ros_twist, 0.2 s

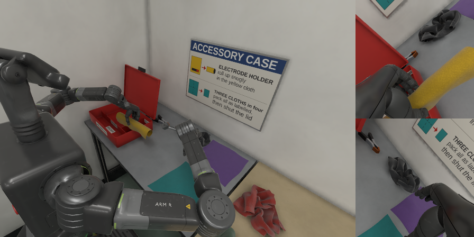R 536 -167 970, 9 3 -100, 93 34 9, 96, tips 15 -12 123, 21 104 125, 4 107 125, -12 107 122, -27 101 104. L 472 209 960, -7 1 -100, -100 5 7, 33, tips 18 -14 125, 21 -62 126, 4 -61 127, -13 -59 122, -28 -69 109. Base. Camera -5 -537 1559, 64 54 -55, 67 -74 5

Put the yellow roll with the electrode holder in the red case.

right_twist: {linear: {x: 0.000, y: 0.002, z: 0.000}, angular: {x: 0.00, y: 0.00, z: 0.00}}
right_gripper: {position: 0.096}
right_thumb: {thumb_x: 0.000, thumb_y: 0.000, thumb_z: 0.000}
right_index: {index_x: 0.000, index_y: 0.000, index_z: 0.000}
right_middle: {middle_x: 0.000, middle_y: 0.000, middle_z: 0.000}
right_ring: {ring_x: 0.000, ring_y: 0.000, ring_z: 0.000}
right_little: {little_x: 0.000, little_y: 0.000, little_z: 0.000}
left_twist: {linear: {x: -0.065, y: 0.120, z: 0.003}, angular: {x: -0.03, y: 0.06, z: 0.00}}
left_gripper: {position: 0.019}
left_thumb: {thumb_x: 0.000, thumb_y: 0.000, thumb_z: 0.000}
left_index: {index_x: 0.000, index_y: 0.000, index_z: 0.000}
left_middle: {middle_x: 0.000, middle_y: 0.000, middle_z: 0.000}
left_ring: {ring_x: 0.000, ring_y: 0.000, ring_z: 0.000}
left_little: {little_x: 0.004, little_y: 0.007, little_z: 0.000}
cmd_vel: {linear: {x: 0.000, y: 0.000}, angular: {z: 0.00}}
